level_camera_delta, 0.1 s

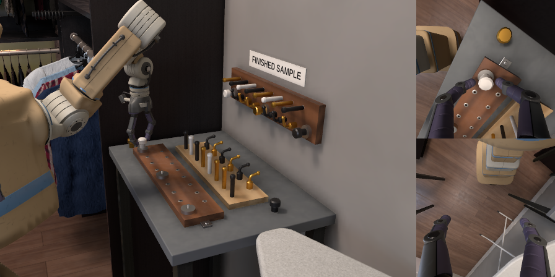R -361 318 514, 0 100 0, 59 0 81, 126, tips 0 -74 146, 0 74 147. L -207 503 1277, 0 100 0, 54 0 84, 36, tips 0 26 146, 0 -26 147. Base. Camera 1423, 0 36 93, 100 -1 0

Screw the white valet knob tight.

R500500500500500500500 L500500500500444500501t500501500i500500500 B500500500
